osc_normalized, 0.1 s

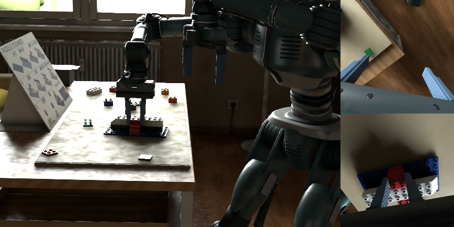R 425 -271 60, 0 -1 -100, 72 -69 0, 30. L 444 57 255, 0 0 -100, 0 100 0, 110. Base. Camera 1360 1111 520, -59 -77 -25, -79 61 2

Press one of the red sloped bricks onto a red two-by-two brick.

[0.000, 0.000, -0.026, 0.000, 0.000, 0.000, 1.00, 0.000, 0.000, 0.000, 0.000, 0.000, 0.000, -1.00, 0.000, 0.000, 0.000]
